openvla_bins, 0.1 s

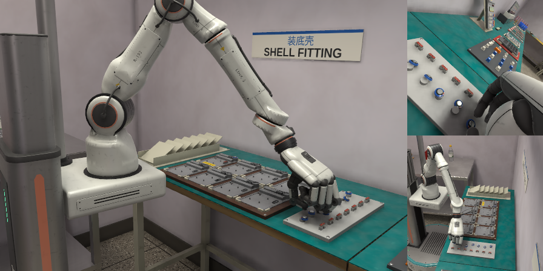R 305 219 1029, -1 97 23, 79 15 -59, 10, tips 24 44 155, 25 88 156, 9 62 106, -14 57 94, -30 56 85. Base. Camera 456, 2 -97 -23

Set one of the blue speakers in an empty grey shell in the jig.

128 129 129 128 128 128 18 128 128 128 128 128 128 128 128 128 128 128 128 128 128 128 128 128 128
